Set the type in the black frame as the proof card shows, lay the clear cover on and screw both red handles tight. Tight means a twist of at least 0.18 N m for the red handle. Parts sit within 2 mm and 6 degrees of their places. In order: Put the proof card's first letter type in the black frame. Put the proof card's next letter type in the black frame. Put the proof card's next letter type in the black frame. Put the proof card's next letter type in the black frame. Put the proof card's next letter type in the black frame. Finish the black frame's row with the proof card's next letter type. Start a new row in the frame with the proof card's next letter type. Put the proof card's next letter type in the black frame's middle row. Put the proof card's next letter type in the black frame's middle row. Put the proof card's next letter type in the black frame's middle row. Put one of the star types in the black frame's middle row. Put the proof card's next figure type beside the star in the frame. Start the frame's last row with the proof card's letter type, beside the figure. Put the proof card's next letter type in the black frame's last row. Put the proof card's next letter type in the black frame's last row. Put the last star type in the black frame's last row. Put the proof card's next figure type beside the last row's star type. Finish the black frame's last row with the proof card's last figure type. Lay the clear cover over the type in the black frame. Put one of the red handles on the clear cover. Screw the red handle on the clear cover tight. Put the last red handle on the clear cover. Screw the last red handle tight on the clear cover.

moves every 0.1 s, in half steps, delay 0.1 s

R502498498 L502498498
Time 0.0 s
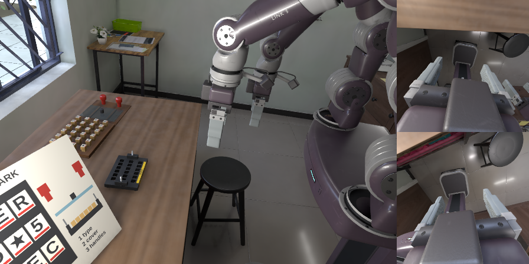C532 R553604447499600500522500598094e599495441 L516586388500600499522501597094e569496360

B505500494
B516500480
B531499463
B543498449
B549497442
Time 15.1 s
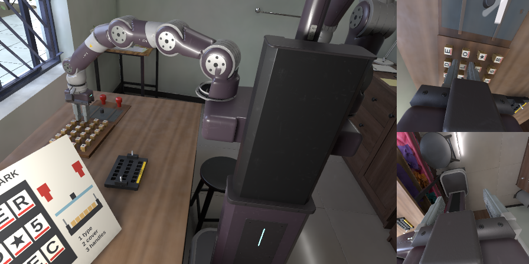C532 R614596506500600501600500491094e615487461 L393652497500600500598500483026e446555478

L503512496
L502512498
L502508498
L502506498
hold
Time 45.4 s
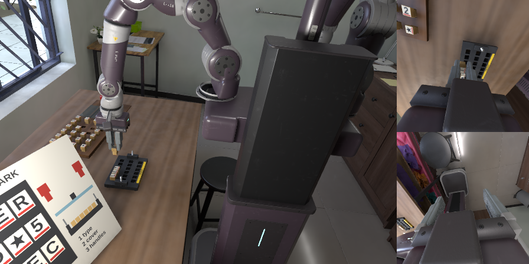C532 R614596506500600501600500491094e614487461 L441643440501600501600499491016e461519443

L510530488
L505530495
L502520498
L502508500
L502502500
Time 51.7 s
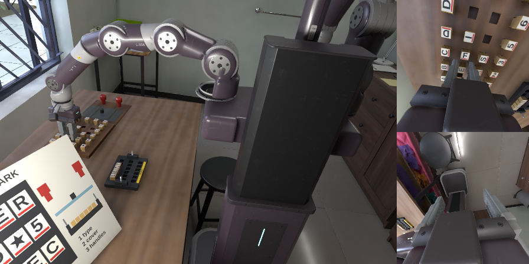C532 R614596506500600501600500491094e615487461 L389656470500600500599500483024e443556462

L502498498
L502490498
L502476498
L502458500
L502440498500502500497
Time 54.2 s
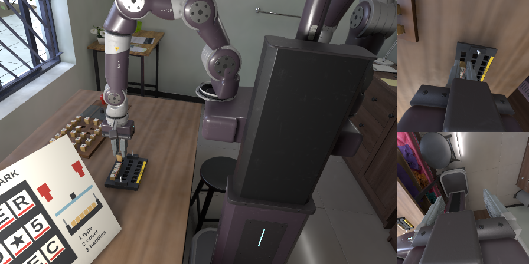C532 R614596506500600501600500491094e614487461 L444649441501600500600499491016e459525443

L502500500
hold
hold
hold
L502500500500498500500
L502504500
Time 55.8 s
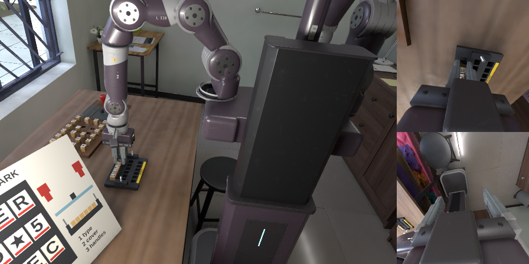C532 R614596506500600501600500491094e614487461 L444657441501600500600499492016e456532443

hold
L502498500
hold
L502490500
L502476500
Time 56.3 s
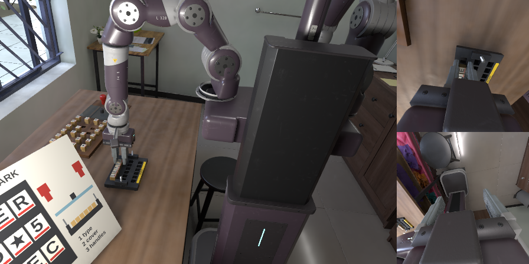C532 R614596506500600501600500491094e614487461 L444657441500600500600500492020e456531443

L502462500
L500452500
L493458505500500498506
L479476514502500498500
L459492525504500499500
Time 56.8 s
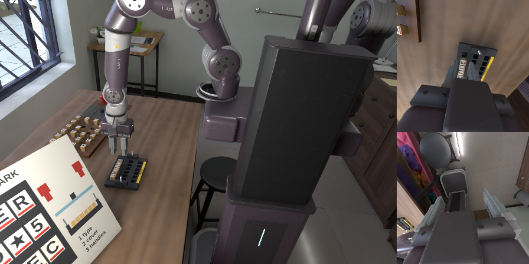C532 R614596506500600501600500491094e614487461 L442647442500600500600500492026e460524444

L438498537508502500500
L422498546515504499500
L415498551518506499500
L414496555523506498500
L412496557527506499500
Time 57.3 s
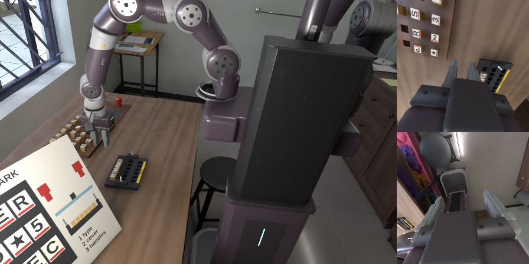C532 R614596506500600501600500492094e614487461 L421647455503599513599499488026e453530449

L414496555527506499500
L419496550522506500500
L433498542518504499500
L451498531514502501500
L468502520510500502500
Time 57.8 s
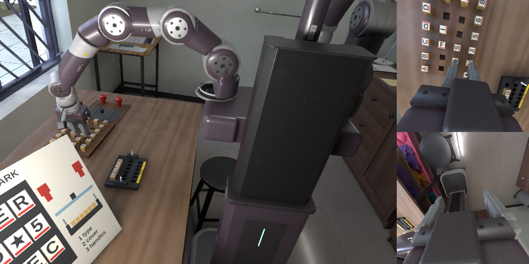C532 R614596506500600501600500491094e615487461 L401647467506595531599499483026e446543450

L484508509506500501500
L495510503
L500508500
hold
L502502498
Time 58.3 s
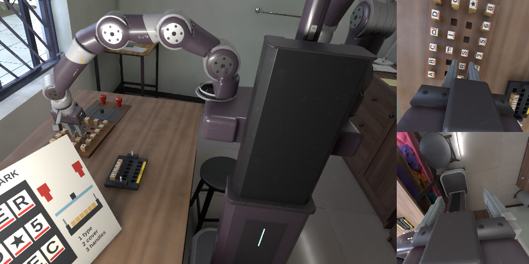C532 R614596506500600501600500491094e615487461 L398649468506594533599500483026e445547450

hold
hold
L502498500
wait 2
L502502500
L504510501
L504516501500502500500
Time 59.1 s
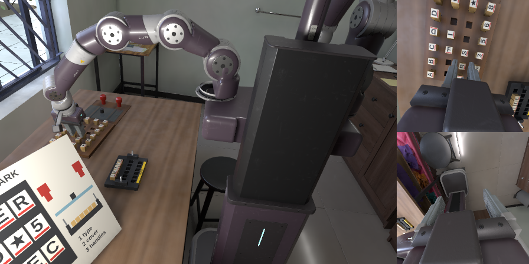C532 R614596506500600501600500491094e614487461 L399650468506594533599500483026e445548450

L504516501
L502512500
L502508500
L502504500
hold
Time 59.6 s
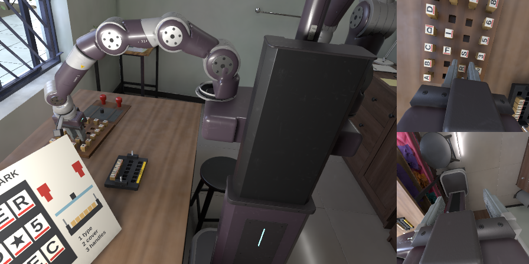C532 R614596506500600501600500491094e615487461 L399654468506594533598500482026e444551450

L502498500502500500488
hold
hold
hold
L500490500500500500497
L500474500
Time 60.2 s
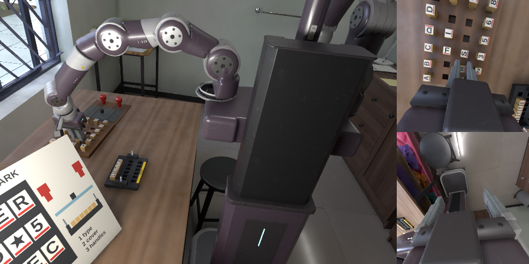C532 R614596506500600501600500491094e615487461 L399653468506594534598500482016e444551450

L502456498
L504442499
L509444498
L520462492
L536480482500498500500
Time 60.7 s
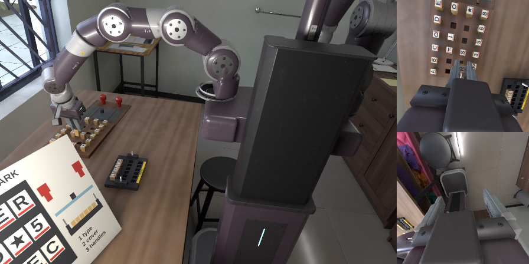C532 R614596506500600501600500491094e614487461 L400642468505594534598501482016e446542450

L554492474
L574496465500498498500
L590498456498496498500
L596498453498494498500
L599498452500494498500
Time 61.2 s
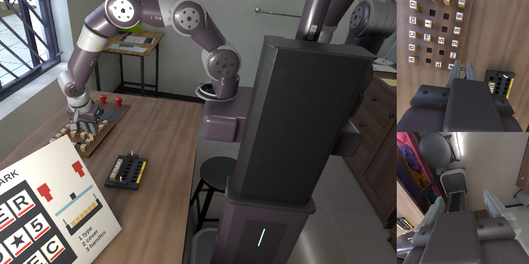C532 R614596506500600501600500491094e614487461 L421641458504594534599500486016e455529443

L594500455500496498500
L585500459500496498500
L572500465498496498500
L556498472498496498500
L540504483
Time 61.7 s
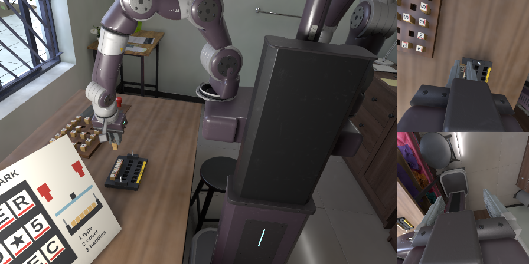C532 R614596506500600501600500491094e614487461 L440641448503594535600500491016e463524436

L522514490
L511524496
L504534499
L502534500
L502522500
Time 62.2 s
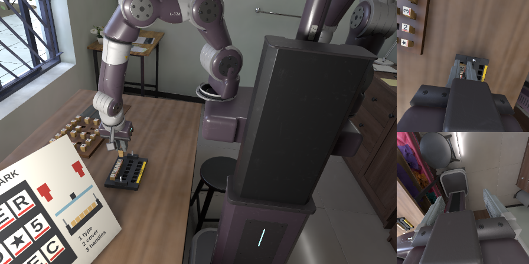C532 R614596506500600501600500491094e614487461 L444647446504594535600499491016e464527433

L502510500
hold
L502500500
hold
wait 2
L502498500500498502500
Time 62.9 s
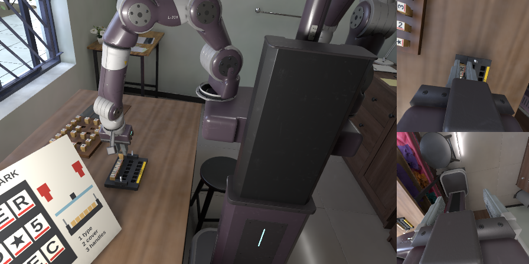C532 R614596506500600501600500491094e614487461 L444650446504594534600499491016e463530433

L502500500
L502504500500498502500
L502508500500500502500
L502510500
L502514500
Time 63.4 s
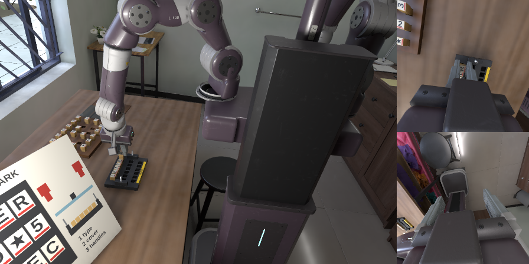C532 R614596506500600501600500491094e614487461 L444651446502594534600501492016e463531433

L502516500
L502516500
L502512500
hold
hold
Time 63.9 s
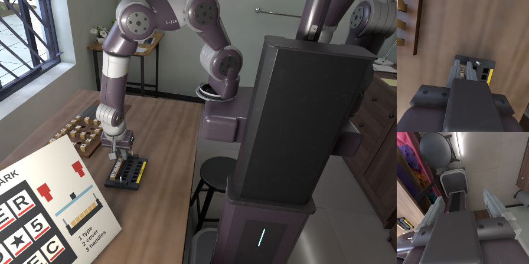C532 R614596506500600501600500491094e614487461 L444655446502594534600501492016e462535432

L502498500500500500504
hold
hold
hold
L502496500
L502484500
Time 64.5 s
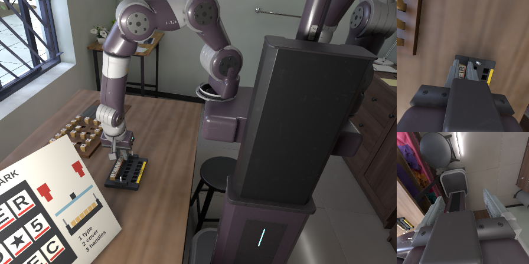C532 R614596506500600501600500491094e614487461 L444655446502594534600501492020e462535432

L502470500
L500462500
L498460502498498500506
L480474506496486501500
L457490512494472501500
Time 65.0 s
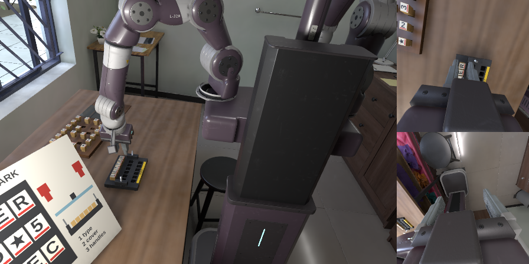C532 R614596506500600501600500491094e614487461 L443647446501594533600501494026e464528434

L425498518488450498500
L402500524485428495500
L397500525485422495500
L404498524485426495500
L410498524487430493500
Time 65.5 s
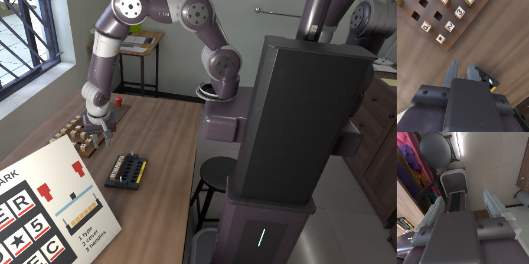C532 R614596506500600501600500491094e614487461 L423647451491597520591500542026e456528443

L418498523489434492500
L425498520490436490500
L433498518490432488500
L444500516492428486500
L461504511494438489500
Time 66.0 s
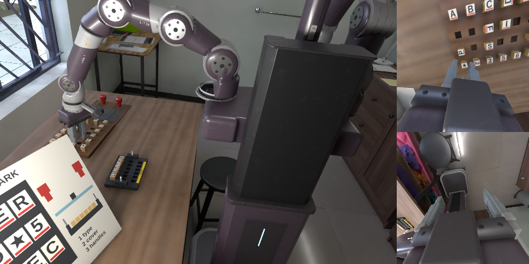C532 R614596506500600501600500491094e615487461 L400647457495600502541500591026e445537455

L481512504497462493500
L495512503500484498500
hold
hold
L502498498500500500500
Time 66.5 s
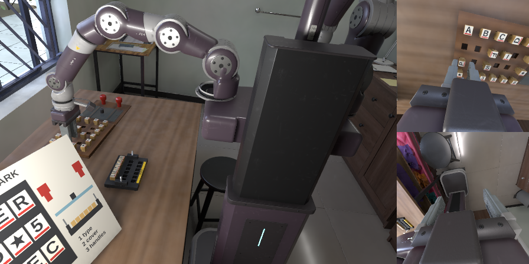C532 R614596506500600501600500491094e615487461 L395649458499600500517500598026e443542456

hold
L500498500
hold
L502498500
L502502500
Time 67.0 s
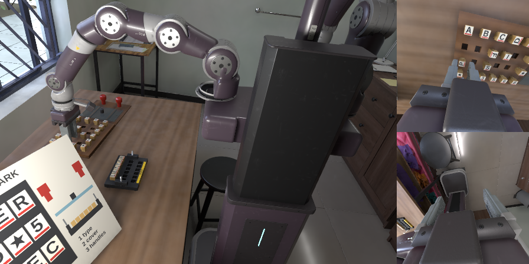C532 R614596506500600501600500491094e615487461 L395649458500600500517500598026e443542456

L502504500
hold
L502500498
hold
hold
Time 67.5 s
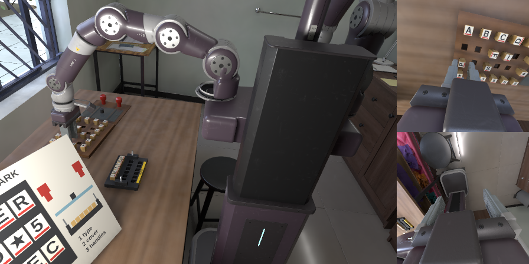C532 R614596506500600501600500491094e614487461 L395650458500600500517500598026e443543456

hold
L500502500
L500512498
L502520498
L502520498
L502516500
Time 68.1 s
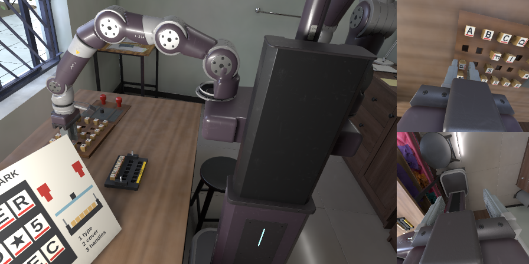C532 R614596506500600501600500491094e615487461 L395653458500600500517500598026e443545456

L502510500
hold
hold
L502498500500500500488
hold
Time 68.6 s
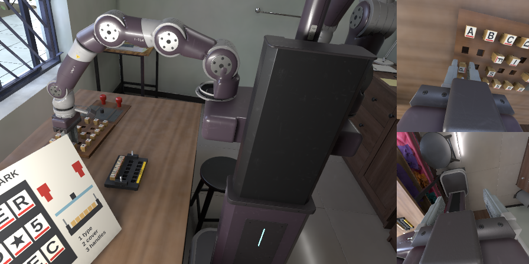C532 R614596506500600501600500491094e615487461 L395656458500600500517500598021e442548456

hold
hold
L502490498500500500497
L502474498
L502456500
L502440500
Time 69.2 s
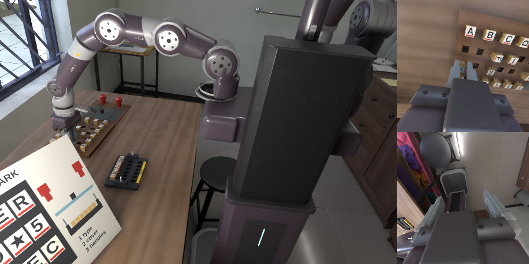C532 R614596506500600501600500491094e614487461 L395652458500600500517500598016e443543456

L505444497500504500500
L509464494500510500500
L518482489500518500500
L528494483500526500500
L537498475498532500500
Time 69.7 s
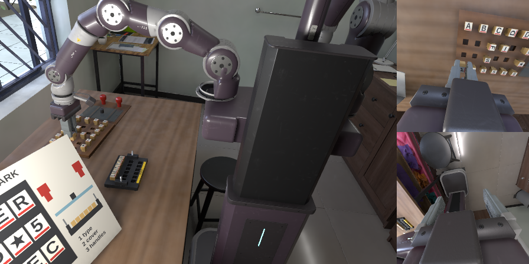C532 R614596506500600501600500491094e614487461 L398642456499600500528500596016e446534454

L547496468498536500500
L555496466500536500500
L558498462500536500500
L560498461498536498500
L560498461498536498500
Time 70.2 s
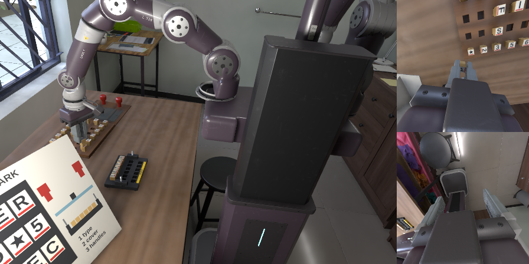C532 R614596506500600501600500491094e614487461 L410643448499600500555501583016e449528449

L558498462500536500500
L558498462500536500500
L560498461498536500500
L560498461498536498500
L560498463498536498500
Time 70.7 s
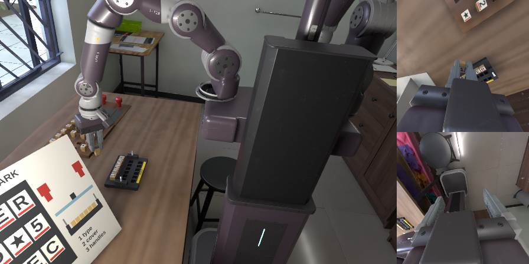C532 R614596506500600501600500491094e614487461 L426643438499600500580501560016e454522442

L560498463498536500500
L558498462500536500500
L556498464500536500500
L551498469498538500500
L544498474498538498500
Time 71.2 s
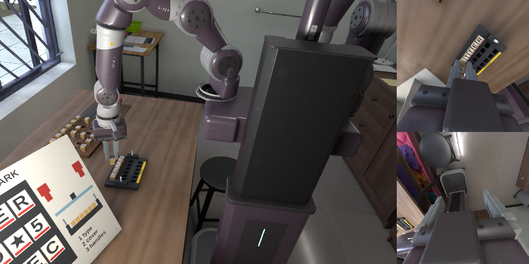C532 R614596506500600501600500491094e614487461 L442643427499600500596501529016e459518433

L535498478498536498500
L523498484500534500500
L516504491500528500500
L509514496500518500500
L504524499500510500500
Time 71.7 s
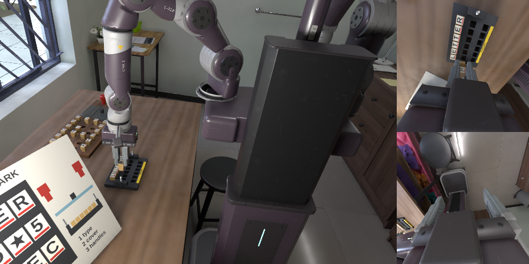C532 R614596506500600501600500491094e614487461 L450644422500600500600500495016e462519427

L502534498
L502532500
L502520500
L502508500
L502502500
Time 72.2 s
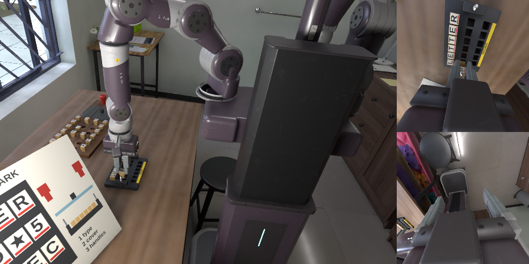C532 R614596506500600501600500491094e614487461 L450651422500600500600500492016e459525425

hold
hold
hold
L502500500
L504502499
L504504499
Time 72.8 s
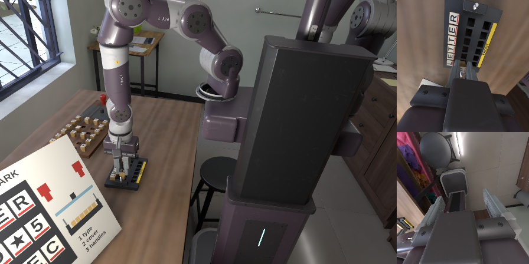C532 R614596506500600501600500491094e614487461 L450652422500600500600500492016e458526425

L504506501
L502512500
L502516500
L502516500
L502514500
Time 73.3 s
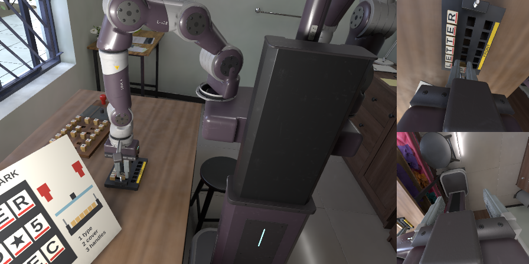C532 R614596506500600501600500491094e614487461 L451655422500600500600500492016e457528424

L502510500
L502504500
hold
hold
L502500500500502500504
hold
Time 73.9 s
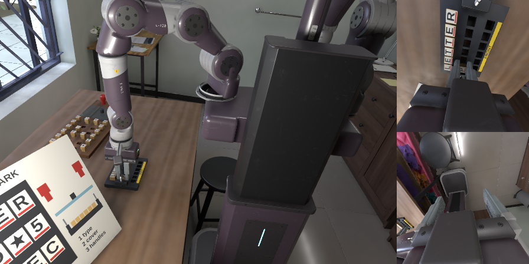C532 R614596506500600501600500491094e614487461 L451657422500600500600500492016e456531424

hold
hold
L502488502
L502474502
L502462500
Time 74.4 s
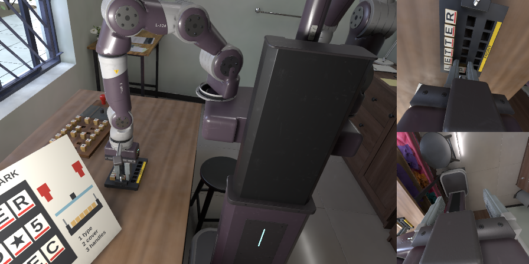C532 R614596506500600501600500491094e614487461 L451656422500600500600500491020e457530424

L502456500
L495462505500500500506
L484480511
L465494522
L445498532
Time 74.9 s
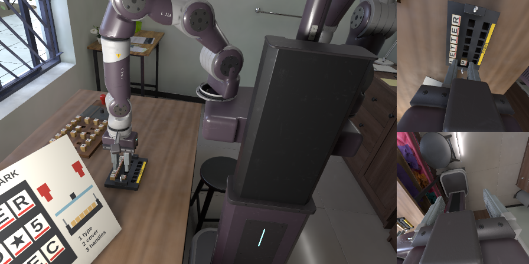C532 R614596506500600501600500491094e614487461 L449648423499600500600501491026e460522427

L427498541500502502500
L415500551499502504500
L408498556501504504500
L406498555501504504500
L406498555501504506500
